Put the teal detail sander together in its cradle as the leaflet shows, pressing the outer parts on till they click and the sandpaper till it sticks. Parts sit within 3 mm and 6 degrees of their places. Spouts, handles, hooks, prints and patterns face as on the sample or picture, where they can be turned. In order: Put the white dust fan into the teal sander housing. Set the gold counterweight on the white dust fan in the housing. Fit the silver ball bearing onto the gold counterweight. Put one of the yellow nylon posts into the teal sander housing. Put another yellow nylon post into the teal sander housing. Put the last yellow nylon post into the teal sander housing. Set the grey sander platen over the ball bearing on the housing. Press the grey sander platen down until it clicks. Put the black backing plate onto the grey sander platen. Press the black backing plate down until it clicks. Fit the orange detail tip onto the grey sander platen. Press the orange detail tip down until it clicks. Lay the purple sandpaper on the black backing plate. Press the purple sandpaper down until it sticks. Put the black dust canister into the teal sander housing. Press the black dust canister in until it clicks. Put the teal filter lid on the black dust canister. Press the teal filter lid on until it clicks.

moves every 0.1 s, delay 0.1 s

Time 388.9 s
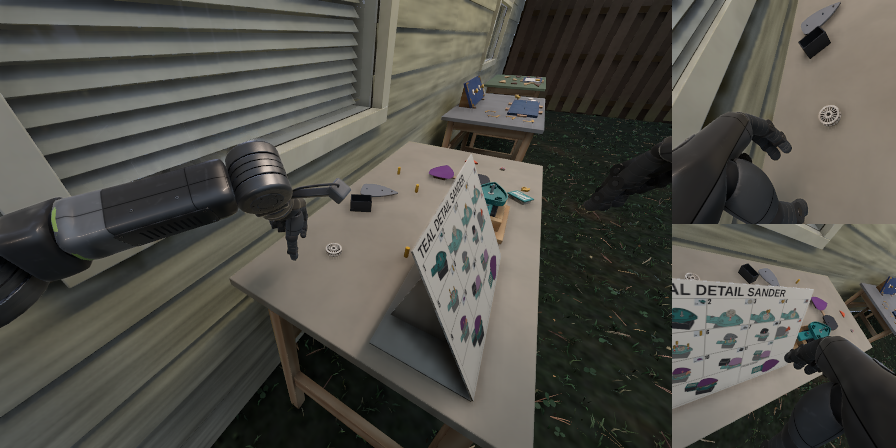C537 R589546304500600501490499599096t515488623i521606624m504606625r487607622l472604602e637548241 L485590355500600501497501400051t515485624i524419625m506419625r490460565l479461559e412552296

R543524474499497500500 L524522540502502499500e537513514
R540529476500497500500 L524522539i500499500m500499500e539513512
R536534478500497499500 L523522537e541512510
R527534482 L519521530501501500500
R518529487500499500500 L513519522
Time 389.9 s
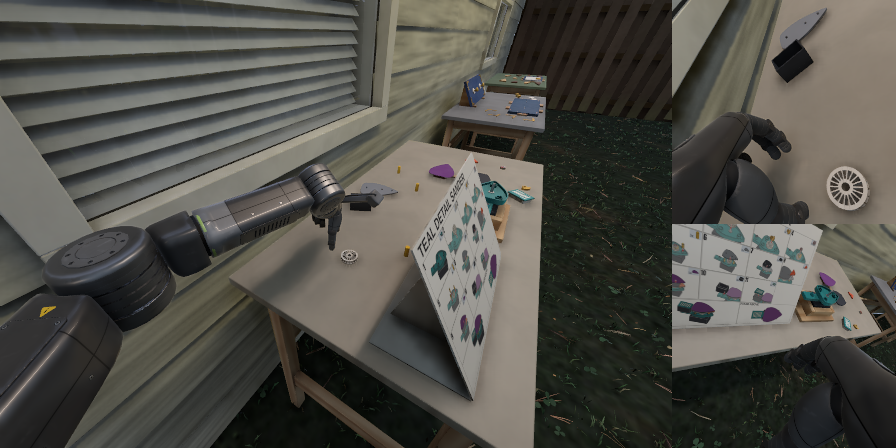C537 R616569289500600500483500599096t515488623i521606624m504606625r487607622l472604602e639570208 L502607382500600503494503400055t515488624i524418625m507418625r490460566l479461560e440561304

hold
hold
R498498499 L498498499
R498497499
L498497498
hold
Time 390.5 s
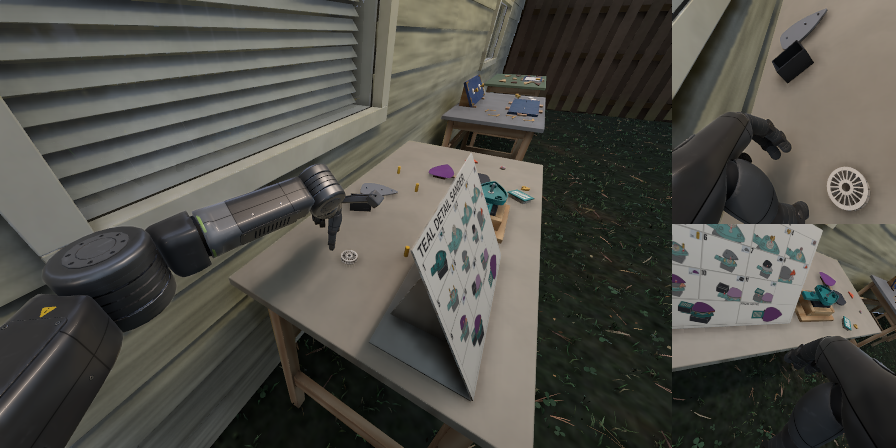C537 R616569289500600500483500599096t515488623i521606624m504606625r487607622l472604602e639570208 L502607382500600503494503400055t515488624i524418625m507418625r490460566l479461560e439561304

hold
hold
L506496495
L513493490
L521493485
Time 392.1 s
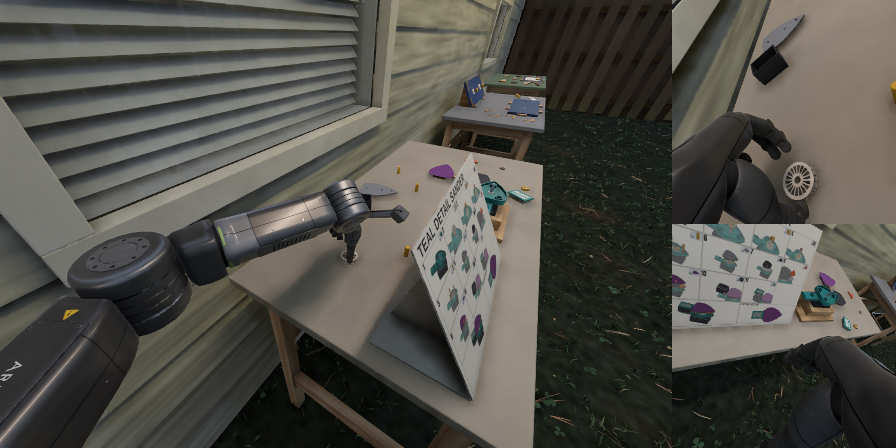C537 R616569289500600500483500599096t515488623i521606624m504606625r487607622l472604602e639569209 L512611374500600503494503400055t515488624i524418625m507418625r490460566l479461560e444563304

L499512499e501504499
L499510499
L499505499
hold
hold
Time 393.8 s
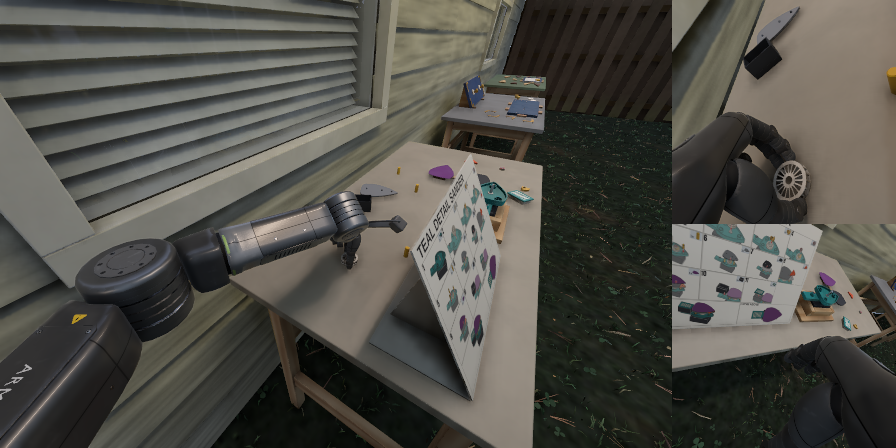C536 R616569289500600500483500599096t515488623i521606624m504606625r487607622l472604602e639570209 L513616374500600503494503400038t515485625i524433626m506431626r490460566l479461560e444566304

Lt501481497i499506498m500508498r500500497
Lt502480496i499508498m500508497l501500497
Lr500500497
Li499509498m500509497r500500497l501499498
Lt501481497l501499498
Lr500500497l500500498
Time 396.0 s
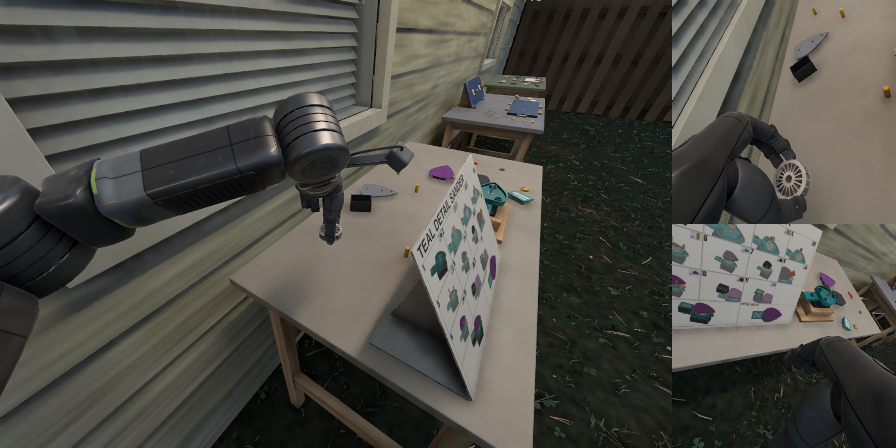C536 R616569289500600500483500599096t515488623i521606624m504606625r487607622l472604602e639570209 L500573345501600501500501400035t515482624i524432625m507431625r490458556l478458551e424543299

L495492484
hold
L499499499
hold
hold
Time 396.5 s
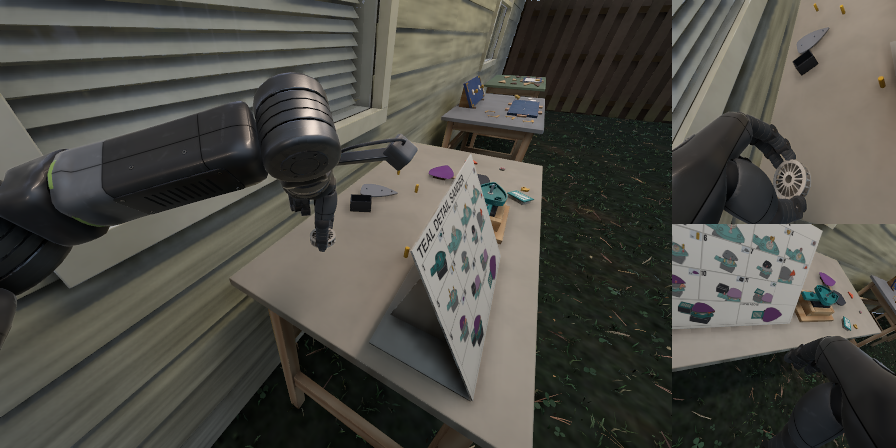C536 R616569289500600500483500599096t515488623i521606624m504606625r487607622l472604602e639570209 L498570337500600500500500400035t515482624i524432625m507431625r490458556l478458551e422540298

R499496498 L499496499
R499490497501500500500e500489494 L499490498e503501500
R499482497e500478491 L499482497501500500500e505500499
R499476497e500469490 L499475497e507495497
R499472498e501467493 L499472498e508491496
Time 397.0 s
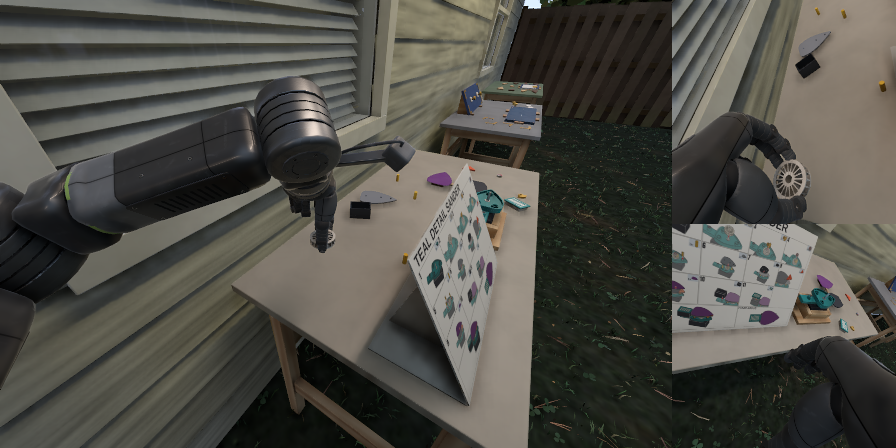C535 R616569291500600501483499599096t515488623i521606624m504606625r487607622l472604602e639571210 L498569340500600501500501400035t515482624i524432625m507431625r490458556l478458551e423545301

R499468499e502465496 L499469499e509488496
R499472500e501468496 L499473500e507487496
R498479501e501474495 L499479500e506488496
R499479500e500475495 L499480500e505488496
R499480500e500475495 L499481500e505488496
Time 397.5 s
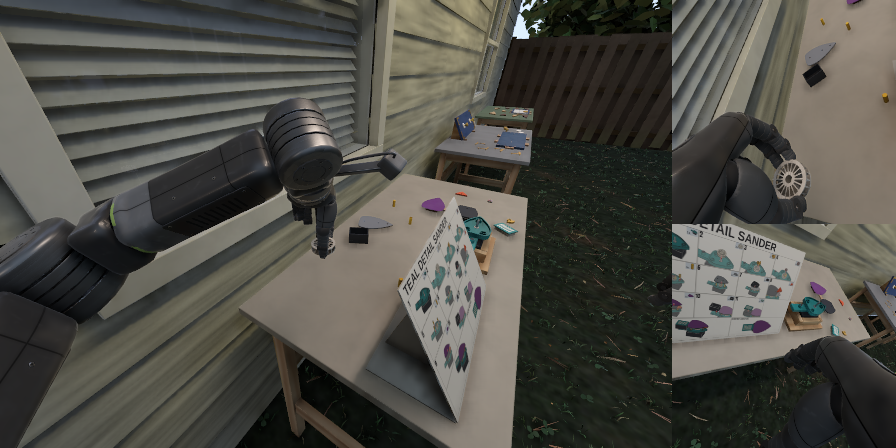C532 R615570300500600501483499599096t515488623i521606624m504606625r487607622l472604602e639568216 L498570348500600501500501400035t515482624i524432625m507431625r490458556l478458551e426554307

R499480500e500475495 L499481500e505489496
R499478500e500473496 L499479500e507489496
R499477500e500471495 L499479500e508490497
R499481501e500474495 L499483501e508494497
R498488501e500478494 L499489501e507498497
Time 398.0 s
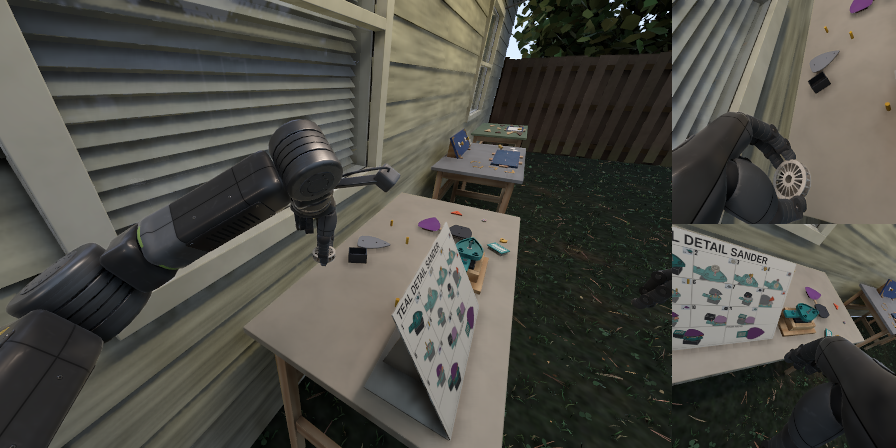C529 R616572306500600501483499599096t515488623i521606624m504606625r487607622l472604602e639567220 L498572354500600501500501400035t515482624i524432625m507431625r490458556l478458551e429560311

Le507504499
hold
hold
R499497500500500500500 L499497500500500499500
hold
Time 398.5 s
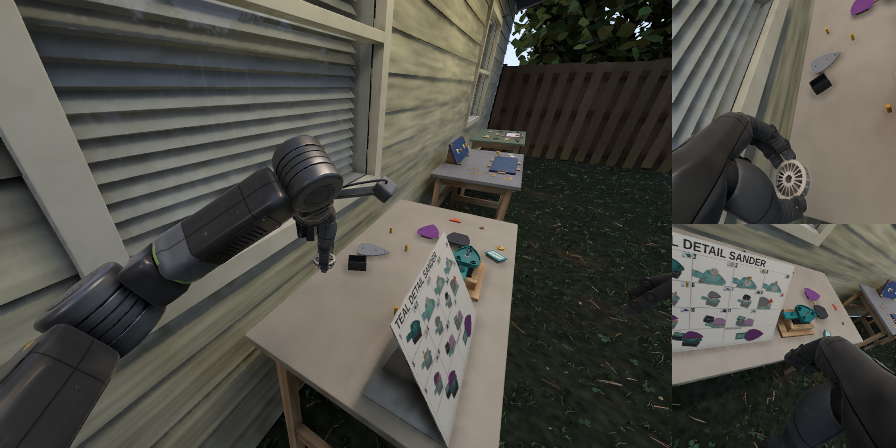C528 R615575308500600501483499599096t515488623i521606624m504606625r487607622l472604602e639566220 L498575356500600501500501400035t515482624i524432625m507431625r490458556l478458551e431565312

hold
B498497501
B491488504
B482476509
B474465513
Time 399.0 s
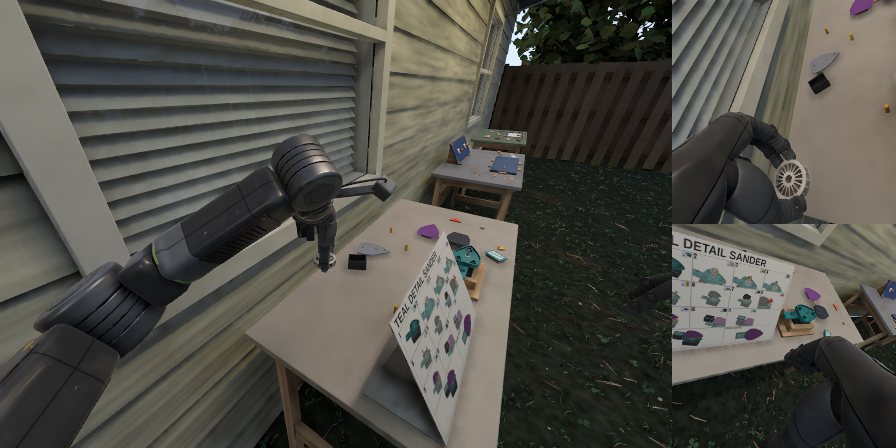C529 R616574308500600500483500599096t515488623i521606624m504606625r487607622l472604602e640566219 L499576356501600500500500400035t515482624i524432625m507431625r490458556l478458551e432565312

B469457516
B465452518
B464451519
B465452518
B469457516
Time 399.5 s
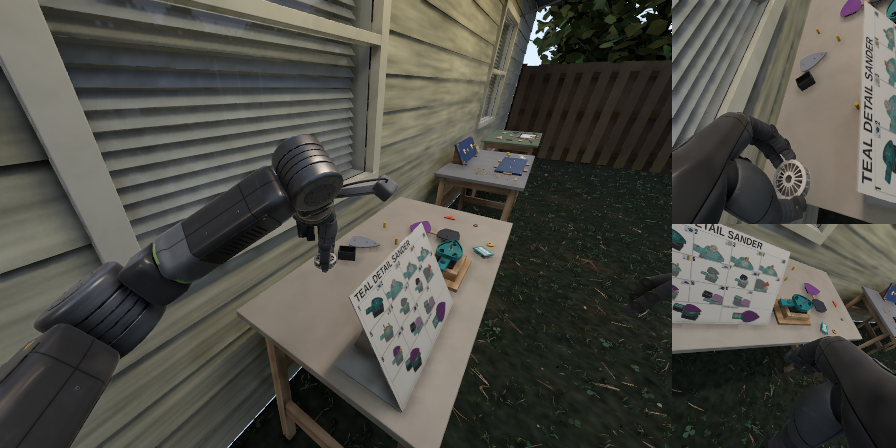C528 R616575308499600500483499599096t515488623i521606624m504606625r487607622l472604602e636566222 L498575356500600500500500400035t515482624i524432625m507431625r490458556l478458551e429565315

B474464513
B481474510
B490486506
B495494503
B492491504
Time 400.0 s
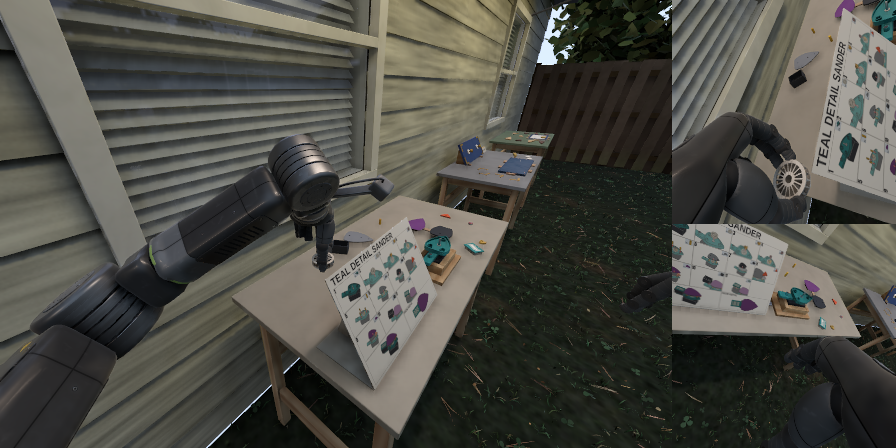C528 R614575308499600501483499599096t515488623i521606624m504606625r487607622l472604602e637566222 L497575357500600501500501400035t515482624i524432625m507431625r490458556l478458551e428566313

B482480508
B473469512
B466460515
B461454518
B459453519
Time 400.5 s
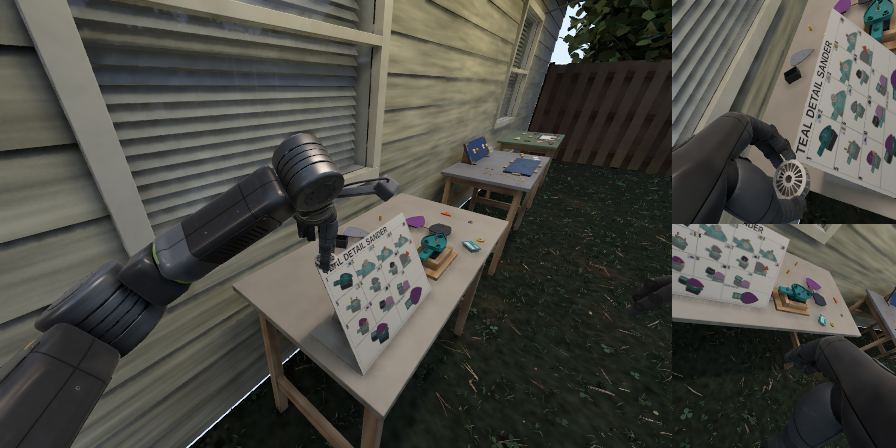C528 R616574307500600500483500599096t515488623i521606624m504606625r487607622l472604602e638566220 L499575355500600500500500400035t515482624i524432625m507431625r490458556l478458551e431565314

B461455518
B465459516
B471466514
B477474511
B487485506
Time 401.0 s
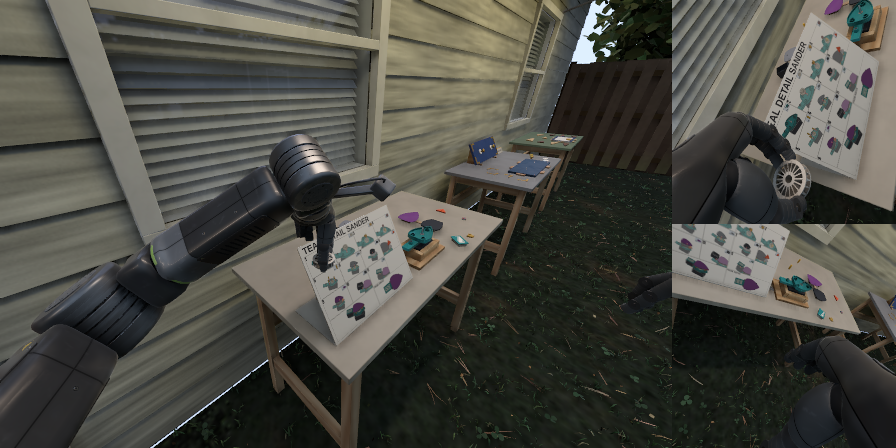C528 R615575308500600501483499599096t515488623i521606624m504606625r487607622l472604602e637566222 L498575356500600501500501400035t515482624i524432625m507431625r490458556l478458551e429566314

B496494502
B505495502
B514490505
B522482509
B528475512
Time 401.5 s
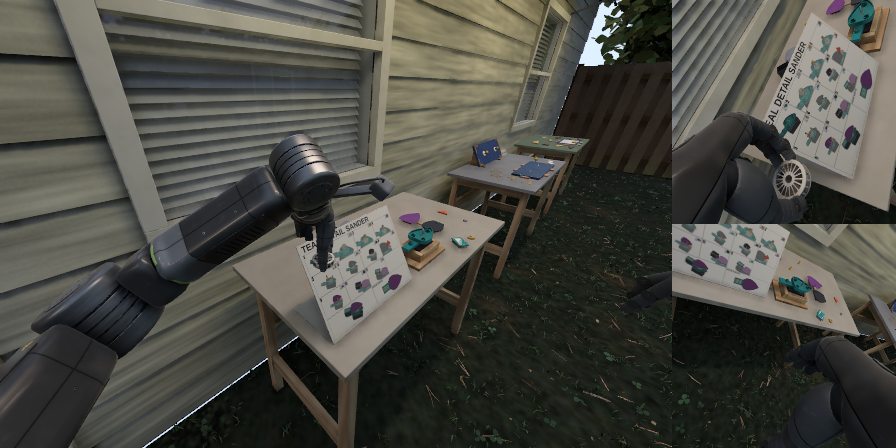C528 R616574309500600501483499598096t515488623i521606624m504606625r487607622l472604602e641566221 L498575357501600501500501400035t515482624i524432625m507431625r490458556l478458551e432566312

B534468514
B540463516
B545460518
B549458520
B552456521
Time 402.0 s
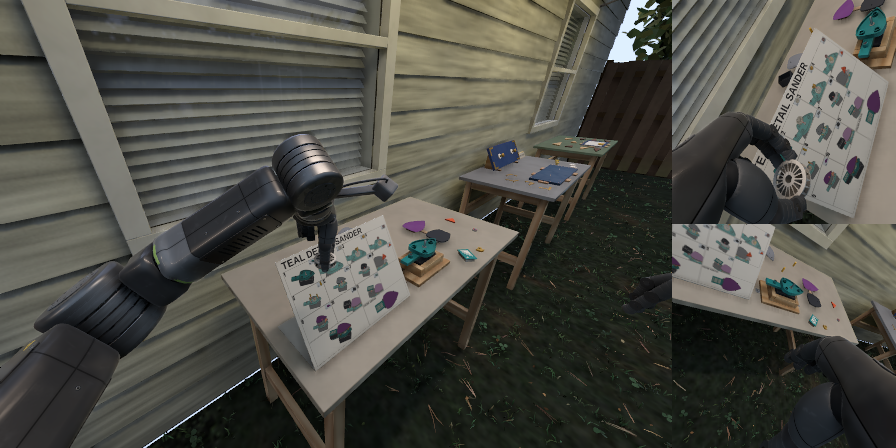C528 R616575308499600501483499599096t515488623i521606624m504606625r487607622l472604602e637566218 L498575356500600501500501400035t515482624i524432625m507431625r490458556l478458551e430566311

B553455522
B553455522
B551456521
B549457520
B545460518
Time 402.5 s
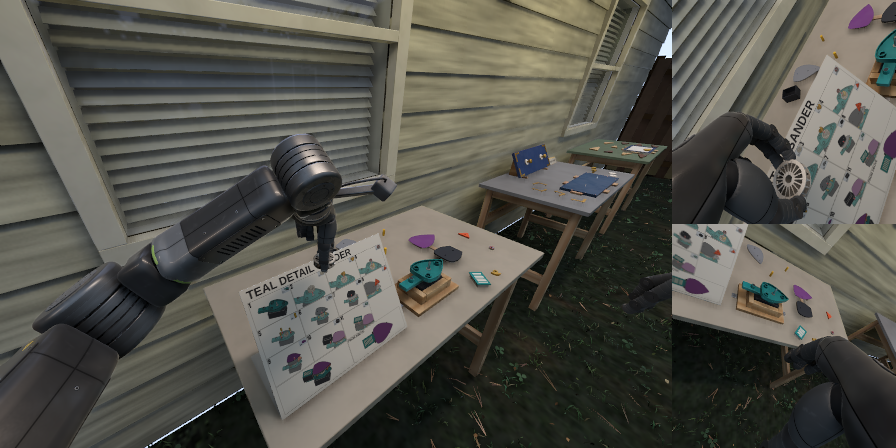C528 R615575308500600500483500599096t515488623i521606624m504606625r487607622l472604602e637566217 L498575356500600500500500400035t515482624i524432625m507431625r490458556l478458551e429565310

L498498498500500500500 B541464517
B536469515
B529475512
B522481509
L497498497 B515487506
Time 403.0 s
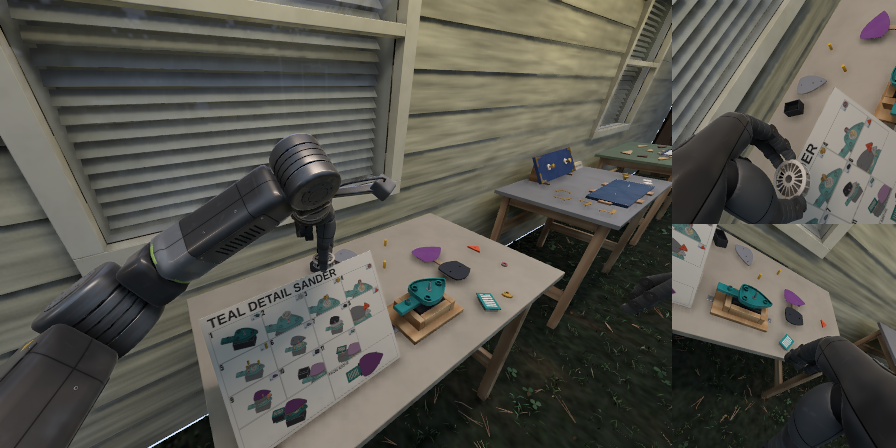C529 R615575307500600500483500599096t515488623i521606624m504606625r487607622l472604602e637566218 L497575356500600500500500400035t515482624i524432625m507431625r490458556l478458551e429565310

B507494503
B503496502
B506491503
B513482507
B520473510
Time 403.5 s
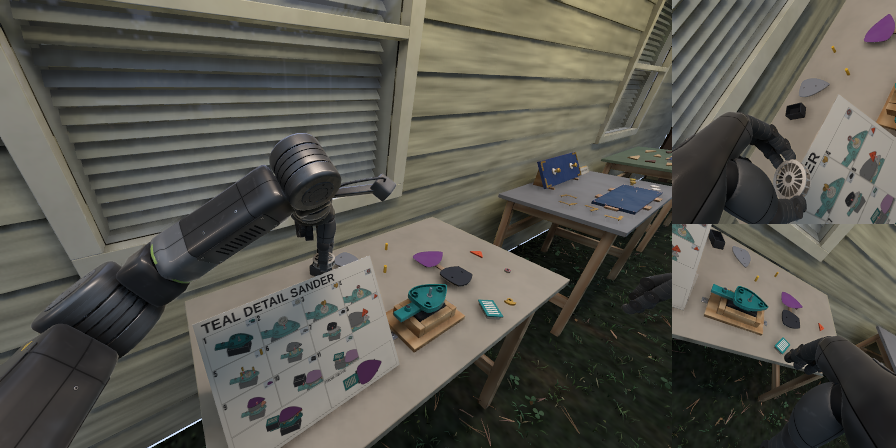C528 R616574308500600501483499599096t515488623i521606624m504606625r487607622l472604602e640566221 L498575356501600501500501400035t515482624i524432625m507431625r490458556l478458551e432566313

B526465513
B531459516
B535454518
B538449520
B539447521
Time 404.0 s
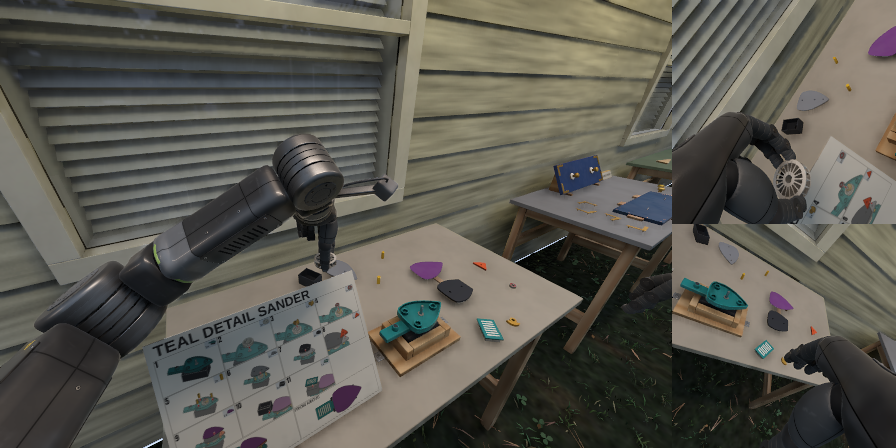C528 R616575308500600500483500599096t515488623i521606624m504606625r487607622l472604602e637566218 L499575356500600500500500400035t515482624i524432625m507431625r490458556l478458551e430565311

B541445522
L499500501 B542445522
B542445522
B540447521
B537451519
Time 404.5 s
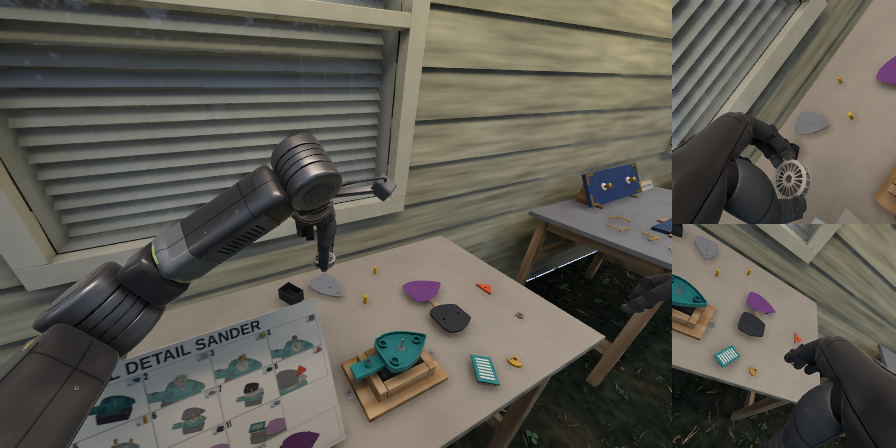C528 R615575308500600500483500599096t515488623i521606624m504606625r487607622l472604602e636566217 L498575356500600500500500400035t515482624i524432625m507431625r490458556l478458551e429565310

B534454518
B529461516
B524467513
B519474510
B514482507
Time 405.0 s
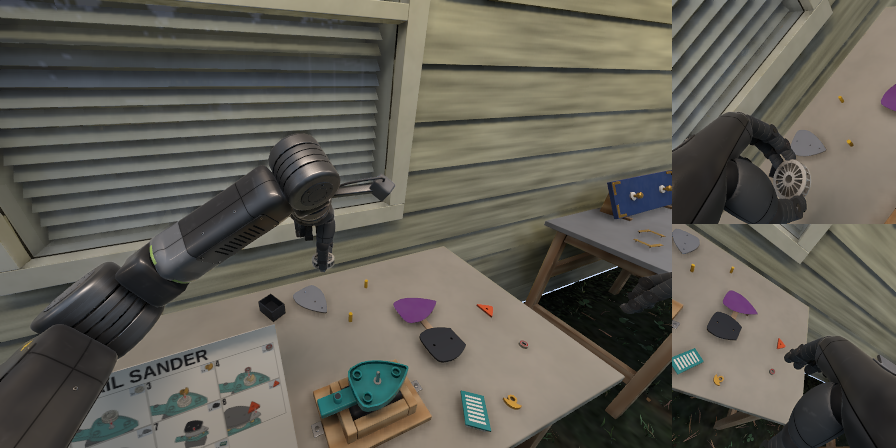C528 R615575308500600500483500599096t515488623i521606624m504606625r487607622l472604602e637566219 L497575356500600500500500400035t515482624i524432625m507431625r490458556l478458551e429565310

B507490504
hold
hold
hold
hold
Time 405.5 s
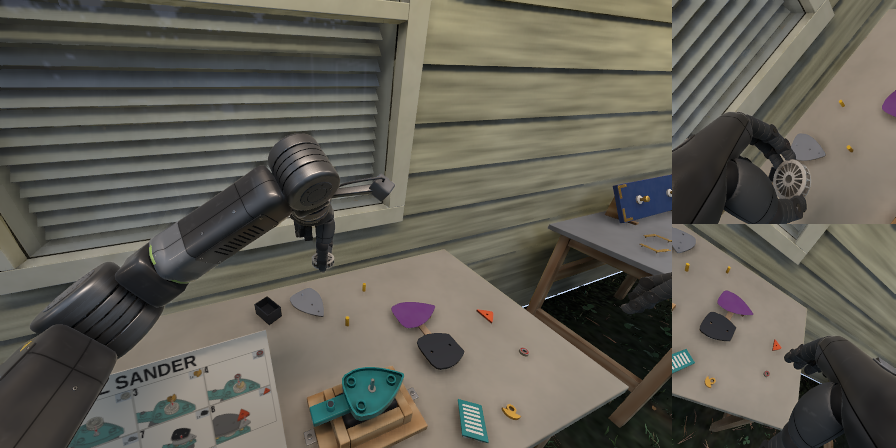C528 R615574308500600500483499599096t515488623i521606624m504606625r487607622l472604602e640566221 L497575356500600500500500400035t515482624i524432625m507431625r490458556l478458551e431566312

hold
hold
hold
hold
hold
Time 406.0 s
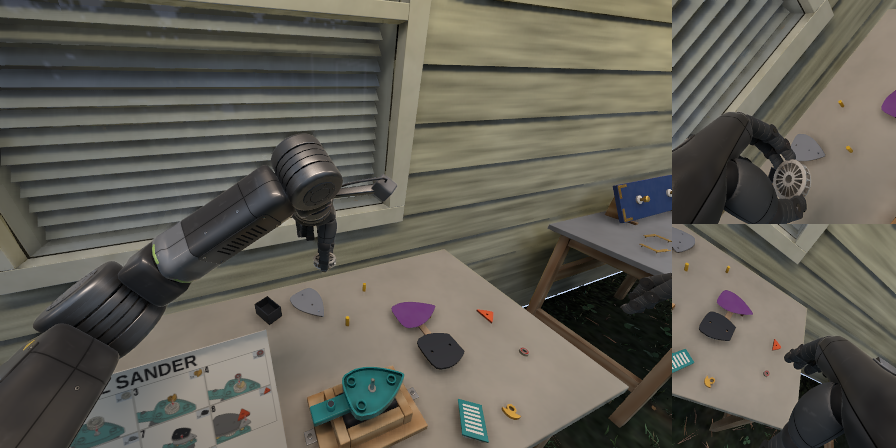C528 R615575308500600500483500599096t515488623i521606624m504606625r487607622l472604602e639566220 L498575356500600500500500400035t515482624i524432625m507431625r490458556l478458551e431565312

L499499499e499493500
Le491480498
Le487470496
Le488469495
Le490468494
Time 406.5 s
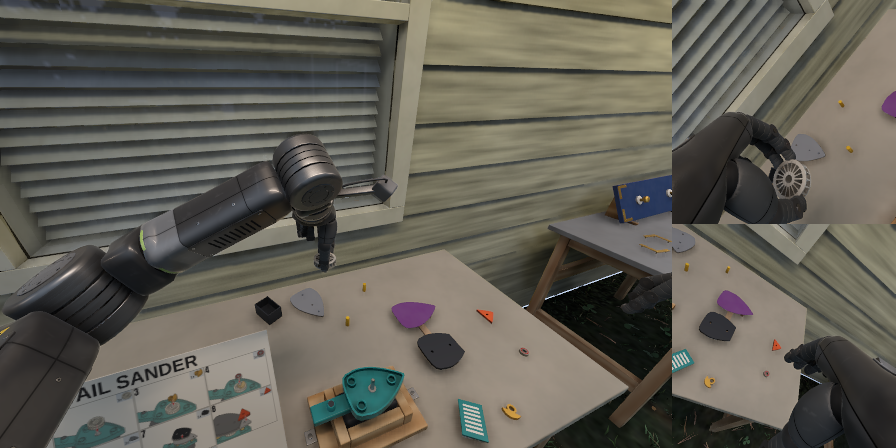C528 R615575308500600500483500599096t515488623i521606624m504606625r487607622l472604602e639566221 L498575356500600500500500400035t515482624i524432625m507431625r490458556l478458551e428559311

Re500501501 Le491467492
Le493466491
Le496468491
hold
Le499491497
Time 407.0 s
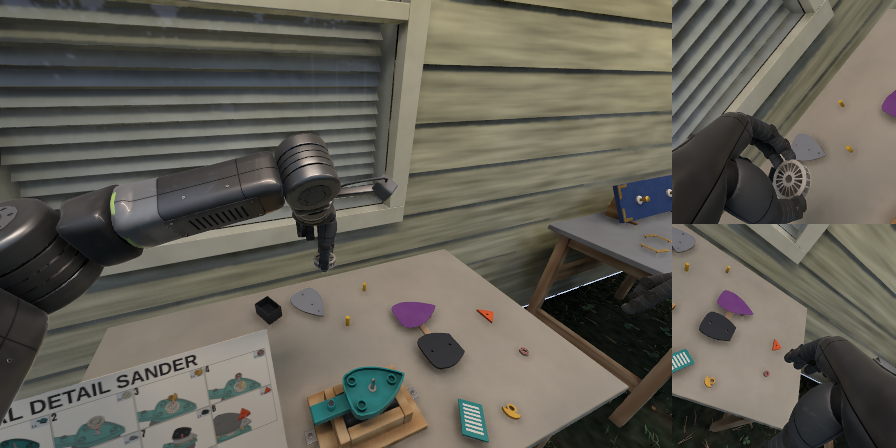C528 R615575308500600500483500599096t515488623i521606624m504606625r487607622l472604602e639566221 L498575356500600500501500400035t515482624i524432625m507431625r490458556l478458551e423542307

hold
R499499500
hold
hold
L503502495
L508505489500499500500
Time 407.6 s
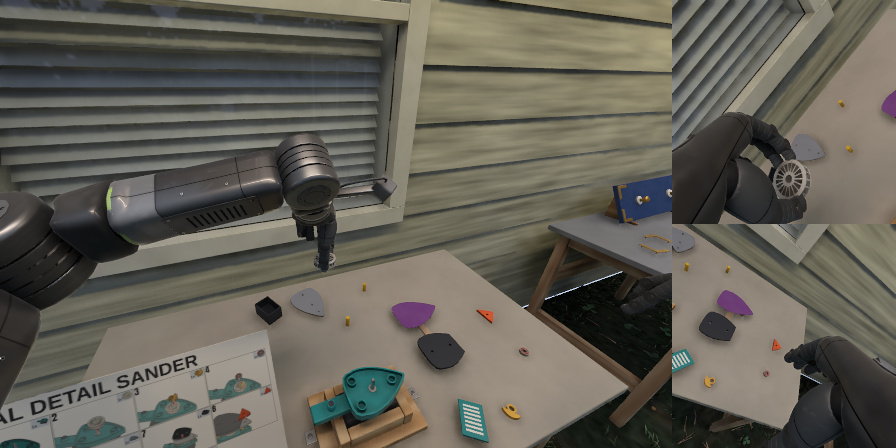C528 R615575308500600500483500599096t515488623i521606624m504606625r487607622l472604602e639566221 L498575356500600500501500400035t515482624i524432625m507431625r490458556l478458551e423540306

L515513481500497500500
L520522475500496499500
L522531473500495499500
L521535473500495499500
L520538475500495499500e521511507
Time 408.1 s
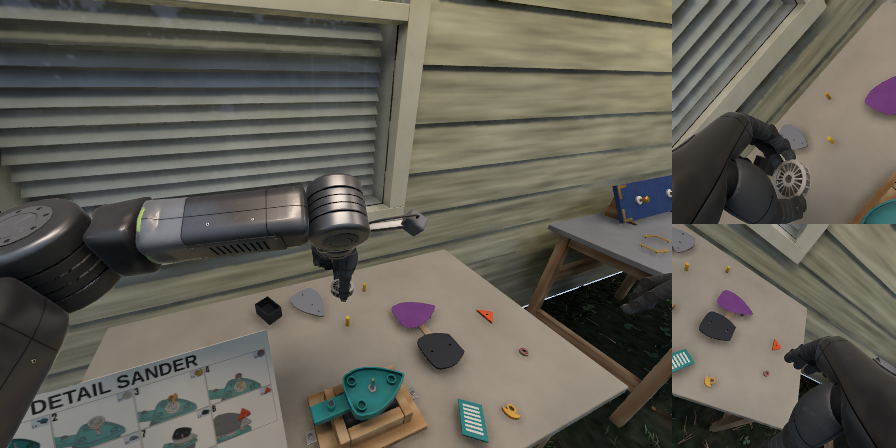C528 R616575308500600500483500599096t515488623i521606624m504606625r487607622l472604602e639566221 L507586345501600500507500400035t515482624i524432625m507431625r490458556l478458551e428543309

L519540476500495499500e522513507
L517540478501495500500
L517542479500496500500
L515541482500496499500
L512542484500495499500
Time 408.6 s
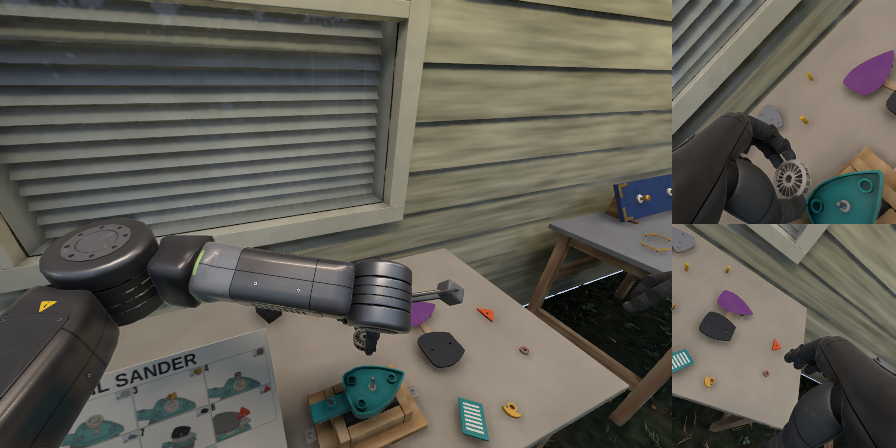C528 R615574308500600500483500599096t515488623i521606624m504606625r487607622l472604602e639566221 L517606333502600501515501401035t515482624i524432625m507431625r490458556l478458551e440550312

L509537487501496499500
L505531492e513516501
L501519497500499500500
hold
L499501500
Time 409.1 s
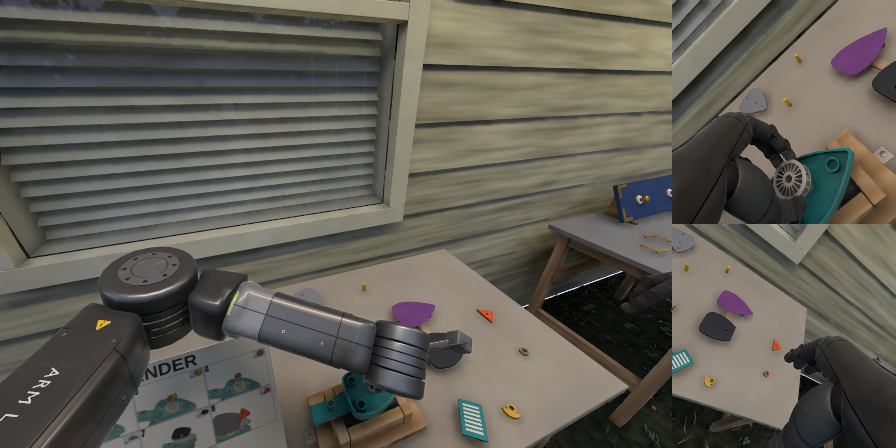C528 R615574308500600500483500599096t515488623i521606624m504606625r487607622l472604602e639566221 L521623329502600502520501402035t515482624i524432625m507431625r490458556l478458551e447561313

hold
hold
L499503500500500501500
L499507500501500501500
L499510500501500501500
L499511500
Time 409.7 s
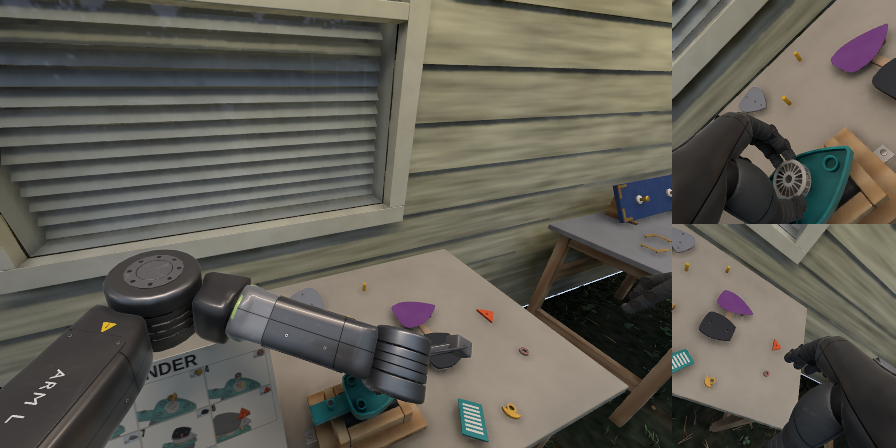C528 R615574308500600500483500599096t515488623i521606624m504606625r487607622l472604602e639566221 L521625329501600503520502402035t515482624i524432625m507431625r490458556l478458551e448562313

L499514500
L499518500
L499518499
L499516499
L499511499
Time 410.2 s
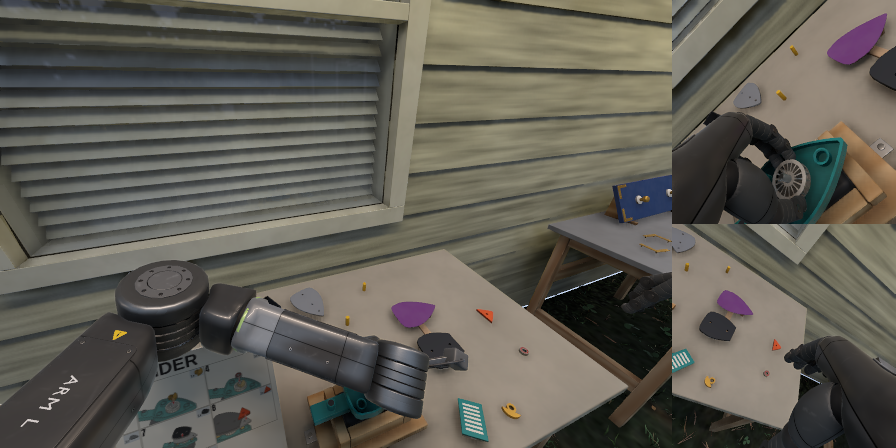C528 R615574308500600500483500599096t515488623i521606624m504606625r487607622l472604602e639566221 L521631329501600503520503402035t515482624i524433625m507432625r490458556l478458551e449566314

hold
L499504500
L499500500
L499500500
hold
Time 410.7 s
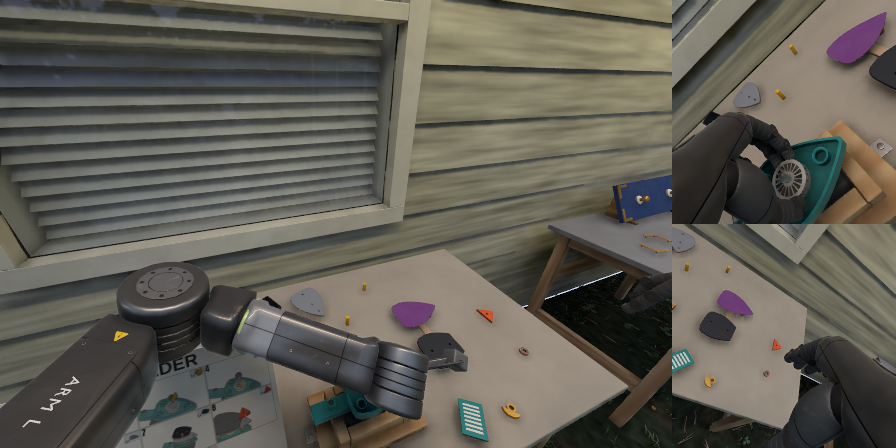C528 R615574308500600500483500599096t515488623i521606624m504606625r487607622l472604602e639566221 L521631329501600503520503402035t515482624i524433625m507432625r490458556l478458551e449566313

hold
L499501498t501486498i499507498m500506498
L499499496t500495500i499502500m500502500e503496500
L499492496t500501500i500499500m500499500
L500484497t500502500i500499500m500499500
L500476498i500499499m500499499
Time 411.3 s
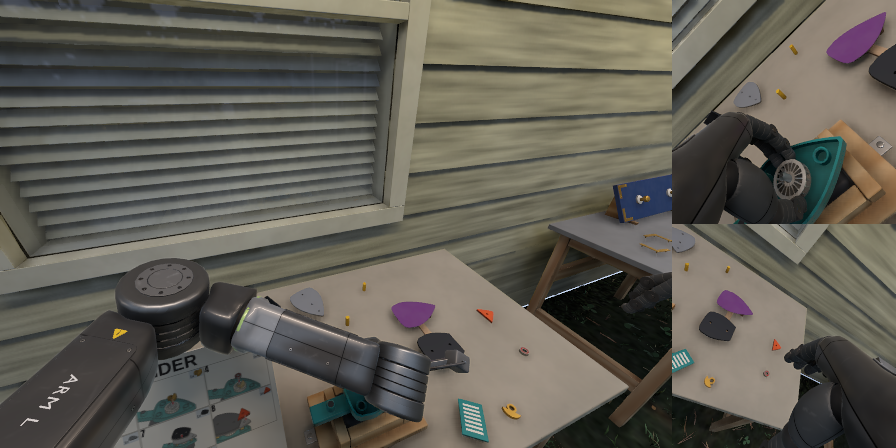C528 R615574308500600500483500599096t515488623i521606624m504606625r487607622l472604602e639566221 L521630328501600503520503402038t515483624i524431626m507430626r490458556l478458551e449565313

L499474499t500503500i500498500m500499500
L499482500t500505500i500491500m500492500r500500503l501501504
Lt500502500r500501504l500501503
L499499500t500499500i499494500r500502507l501502506
Lt500498500r500500504l500500503
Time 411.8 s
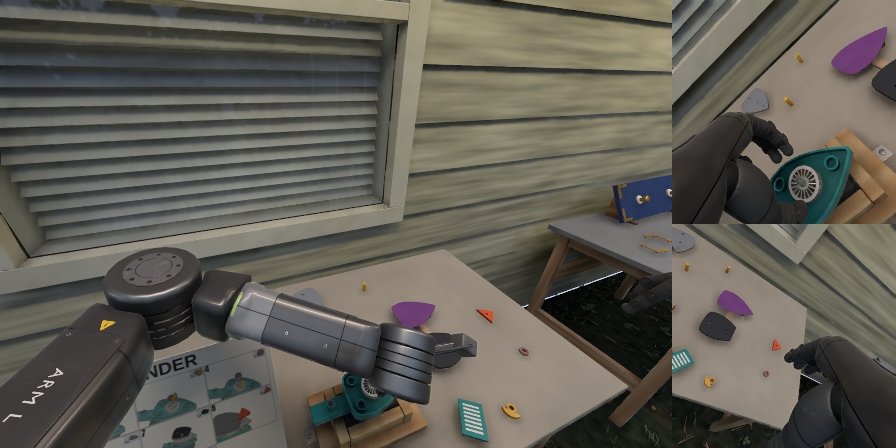C528 R615574308500600500483500599096t515488623i521606624m504606625r487607622l472604602e639566221 L521622328501600503520503402049t515487624i524423625m507423625r490458559l478459554e448561313

Lr500500504l500500503
L499501500t500493500i500506500m500506500r500501504l501501503
L498504500t500488500i500512500m500511500l501501503
L498507501t500488500i500512500m500512500
L498507501499500501500t500490500i500505500m500505500
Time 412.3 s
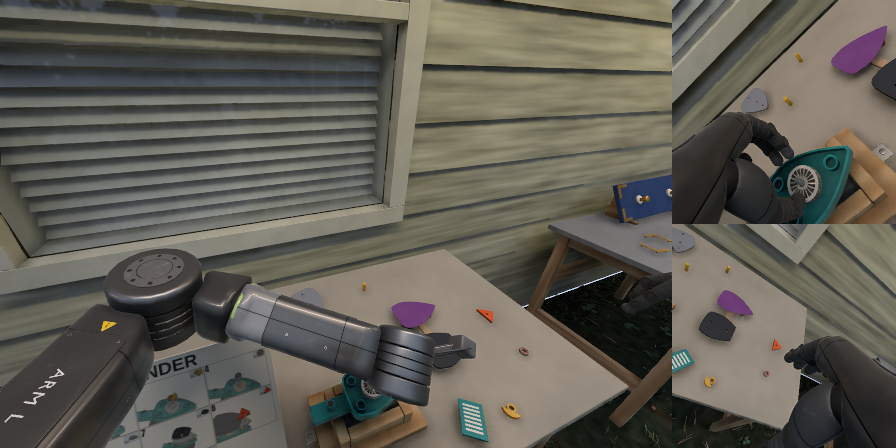C528 R615574308500600500483500599096t515488623i521606624m504606625r487607622l472604602e639566221 L521623328501600503520503402033t515478624i524430626m507429625r490460566l479461559e448561313

L499507501t500497500i500504500m500505500
L499507500t500497500
L499506500t500498499i500504499m500503499r500500499
Lt500499500i500501500m500501500r500499500
L499501500
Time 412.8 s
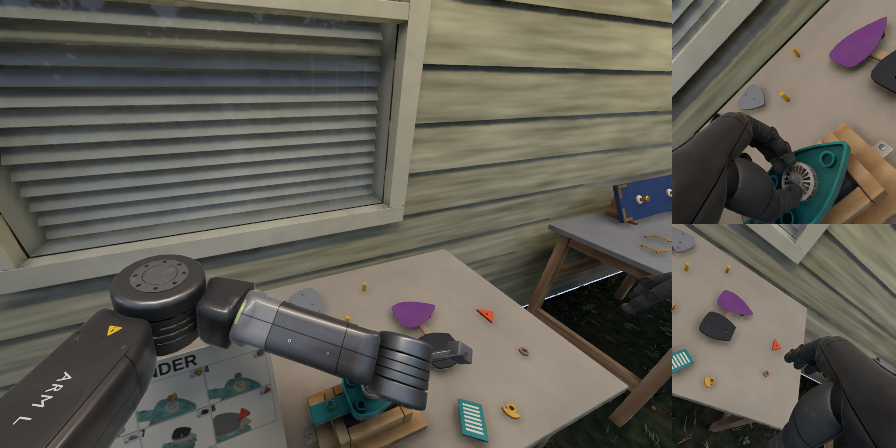C528 R615574308500600500483500599096t515488623i521606624m504606625r487607622l472604602e639566221 L521627329500600502520502402019t515470624i524437625m507436625r490460566l479461560e448564313

L499502500
L499504499e502499500
L499505499
L499505499
L499507499
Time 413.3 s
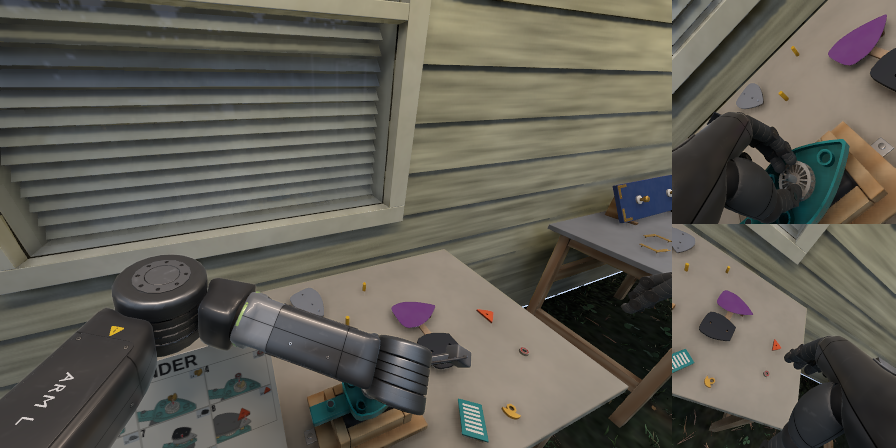C528 R615574308500600500483500599096t515488623i521606624m504606625r487607622l472604602e639566221 L521628329500600502520502402020t515471624i524436626m507436625r490459566l479461560e449564313

L499508499
hold
L499503499
L499493499m499500501
L499483500i500502499
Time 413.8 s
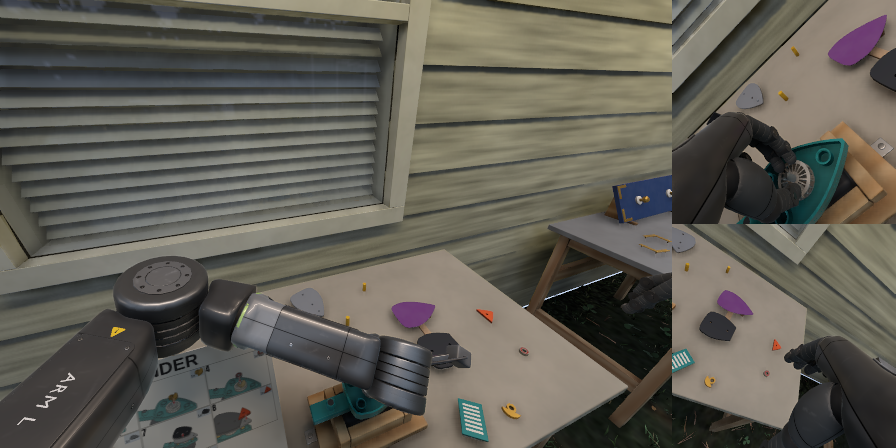C528 R615575308500600500483500599096t515488623i521606624m504606625r487607622l472604602e639566221 L521628329500600502520502402019t515470624i524435626m507436625r490459566l479461560e449564314

L498474501
L498478500
L498488499
Lm501500499
hold
